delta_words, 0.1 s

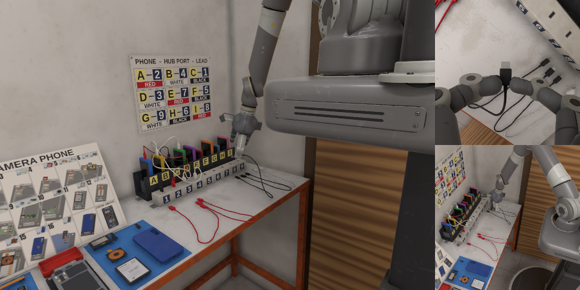R 66 336 1034, -23 97 9, 9 -7 99, 9, tips 0 -19 158, 30 126 155, 0 13 160, -30 126 156. Base. Camera 1267, -1 27 96, 100 4 0

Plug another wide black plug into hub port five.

R right 6 up 8 near 15 ccw 14 tipright 2 close 9t500504498i500500500m500493496r500500500 B500500500
